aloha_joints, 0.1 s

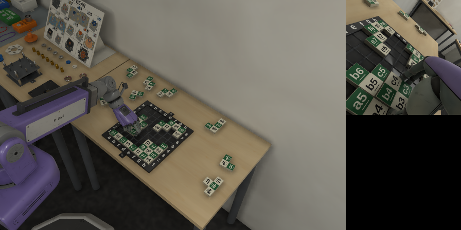R joints -1 69 28 -38 -80 112, 521 -108 824, 0 -1 -100, -19 -98 1, 55, tips 15 11 122, 24 81 123, 6 81 123, -8 28 65, -17 31 56. Torso joints 702. Base. Camera -172 -684 1907, 59 32 -74, 50 -87 2
[-0.014, 1.212, 0.028, -0.655, -1.403, 1.950, 0.59, 0.015, 0.011, 0.122, 0.024, 0.081, 0.123, 0.006, 0.081, 0.123, -0.008, 0.028, 0.065, -0.017, 0.031, 0.056, 0.702, 0.000, 0.000, 0.000]

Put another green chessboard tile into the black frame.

[-0.014, 1.209, 0.029, -0.655, -1.401, 1.952, 0.43, 0.015, 0.023, 0.121, 0.024, 0.073, 0.123, 0.006, 0.073, 0.122, -0.008, 0.029, 0.063, -0.016, 0.031, 0.057, 0.702, 0.000, 0.000, 0.000]
